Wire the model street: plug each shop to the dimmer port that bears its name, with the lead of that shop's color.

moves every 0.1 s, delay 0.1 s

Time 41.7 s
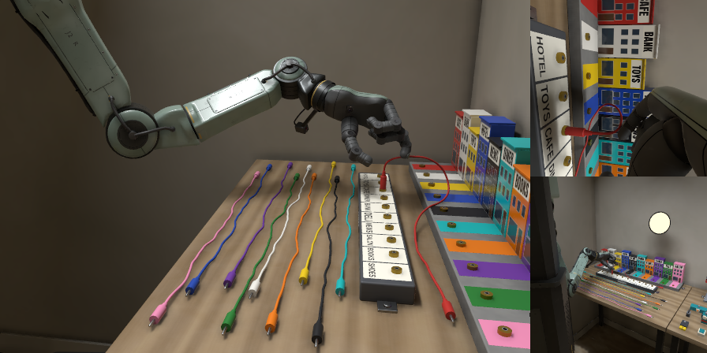C516 R557556475522558422598486517043t522515646i519602649m508553590r487549580e435546492

Rt498487498i501511498
Rt498493499
hold
Ri500501500
hold
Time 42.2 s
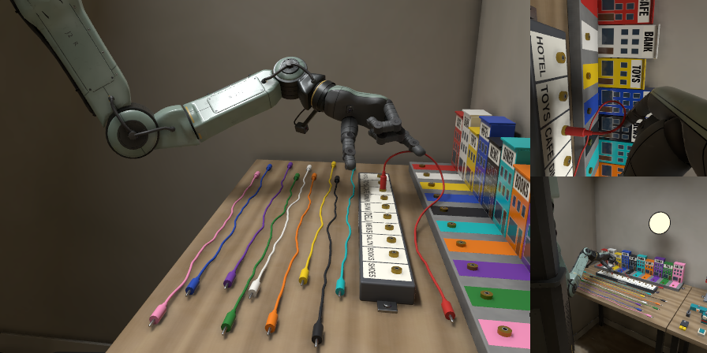C516 R557556475522558422598486517082t520487647i520625648m508553590r487549580e435546492

hold
R500501489t500508501i500490502
R500501478501498501500t500511501i500486502
R499501474502497501500t500513501i500485501
R499500473502497501500t500511500i500488500
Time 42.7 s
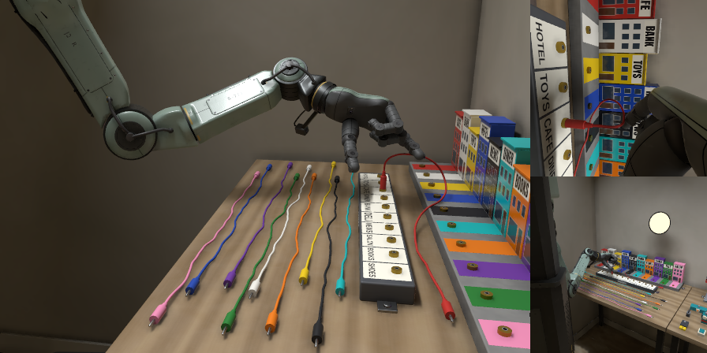C516 R557557470522559422598487518071t520494649i520616650m508553590r487549580e434547489

R500501472502497502500t500511500i500490500
R500501471502496503500t500511500i500490500
R500500470503494503500t500511500i500489500
R499500469503494503500t500511500i500489500
R499500468503494503500t500510500i500489500
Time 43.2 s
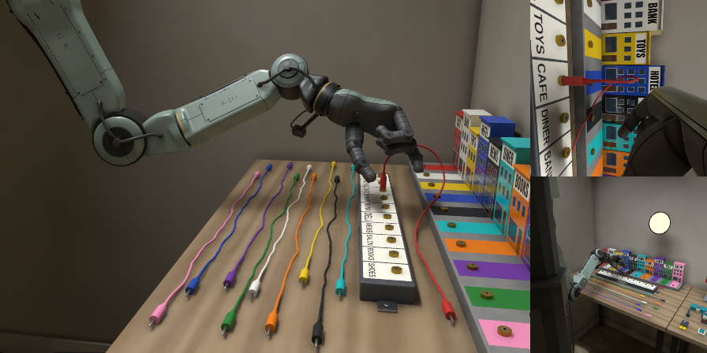C516 R557557455526564427596490525045t520511649i520598650m508553590r487549580e433548482

R500500469503494503500t500510500i500489500
R500500469504494503500t499509500i500489500
R500500468504493503500t500510500i501489500
R499500468503493503500t500510500i501489500
R499501468503494504500t500510500i501489500
